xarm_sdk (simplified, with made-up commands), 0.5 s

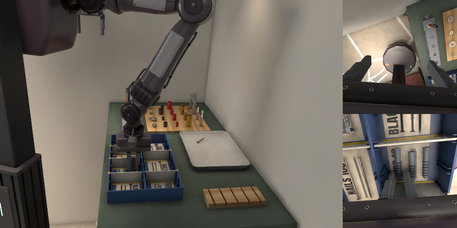R 38 -364 23, 0 0 -100, -40 92 0, 15. L 510 35 396, 0 0 -100, 0 -100 0, 110. Base. Camera -765 -666 571, 90 20 -37, 24 -97 6
right.set_servo_cartesian([38.3, -364.0, 22.5, 179.9, -0.2, -156.7])
right.set_gripper_position(119)
left.set_servo_cartesian([510.3, 35.0, 396.3, -179.8, 0.1, 0.0])
left.set_gripper_position(850)
base.move(0.0, 0.0, 0.0)

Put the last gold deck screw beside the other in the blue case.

right.set_servo_cartesian([63.2, -378.8, 83.1, 179.8, -0.3, -159.7])
left.set_servo_cartesian([510.5, 35.2, 396.3, -179.9, 0.1, 0.0])
base.move(0.0, 0.1, 0.0)
